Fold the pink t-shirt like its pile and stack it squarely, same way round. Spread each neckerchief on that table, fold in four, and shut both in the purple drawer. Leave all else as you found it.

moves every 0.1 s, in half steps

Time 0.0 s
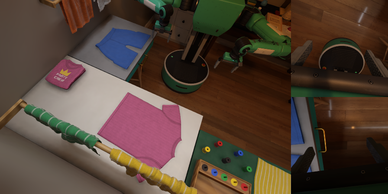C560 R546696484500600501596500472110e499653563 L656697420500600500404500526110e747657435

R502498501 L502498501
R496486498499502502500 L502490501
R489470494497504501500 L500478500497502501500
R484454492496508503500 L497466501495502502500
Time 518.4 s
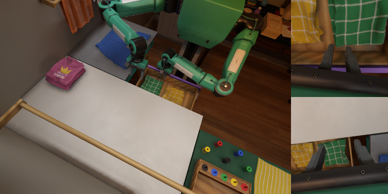C560 R503689388501599489409505541061e457641475 L552727417499600495419502558024e627674366

L511476497502518501500
L514478499502520501500
L516480500502524501500
L519480503503528499500
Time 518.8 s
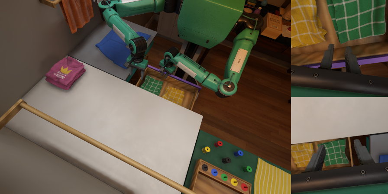C560 R503689388501599489409505541061e457641475 L555722417498600497431501572024e629671364

L522478505503532499500
L527480510503534499500
L529482509503534499500
L530482512503534499500e512478486
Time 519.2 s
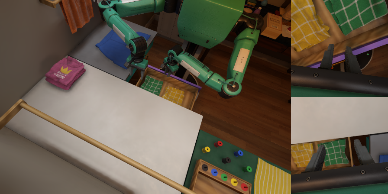C560 R503689389501599489409505541061e457641475 L559719418498600499449500586024e632668361

L531484514503536499500
L531488514504536497500
L531490514503534499500
L528494515502530501500
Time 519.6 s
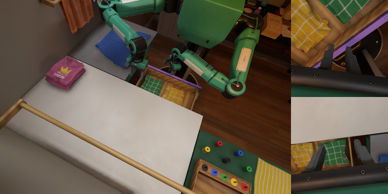C560 R503689388501599489409505541061e457641475 L566716422499600502476498597024e635664359

L526498514502528501500
L524498515504526502500
L524500515503526504500
L524504515502526505500
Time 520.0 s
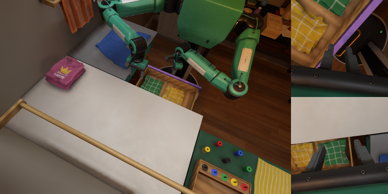C560 R503689388501599489409505541061e457641475 L571716424498600504494496600024e637664358

L523504517502526508500
L522504518502524508500
L522506518502522508500
L522510518504522509500
